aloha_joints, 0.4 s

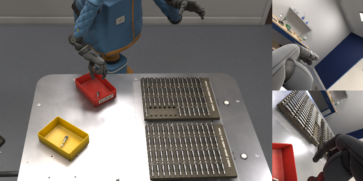R joints 146 5 125 139 113 67 -3, 362 -454 160, 30 -30 -91, 85 51 11, 18, tips 17 22 123, 26 70 125, 6 44 74, -13 40 66. L joints 40 20 -31 139 -6 -74 118, 516 92 362, 66 -75 -2, -75 -65 -12, 96, tips 17 13 122, 29 -106 124, 6 -107 125, -18 -107 121. Torso joints 397. Camera 1407 -1407 1411, -46 56 -69, 75 67 4
[0.693, 0.350, -0.536, 2.420, -0.101, -1.283, 2.052, 1.00, 0.017, 0.013, 0.122, 0.029, -0.106, 0.124, 0.006, -0.107, 0.125, -0.018, -0.107, 0.121, 2.556, 0.087, 2.187, 2.423, 1.965, 1.161, -0.058, 0.19, 0.017, 0.022, 0.123, 0.026, 0.070, 0.125, 0.006, 0.044, 0.074, -0.013, 0.040, 0.066, 0.397]

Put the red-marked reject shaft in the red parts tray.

[0.693, 0.350, -0.536, 2.419, -0.100, -1.284, 2.052, 1.00, 0.017, 0.013, 0.122, 0.029, -0.106, 0.124, 0.006, -0.107, 0.125, -0.018, -0.107, 0.121, 2.619, 0.043, 2.160, 2.383, 1.882, 1.118, 0.057, 0.19, 0.017, 0.022, 0.123, 0.026, 0.070, 0.125, 0.006, 0.044, 0.075, -0.013, 0.040, 0.066, 0.397]
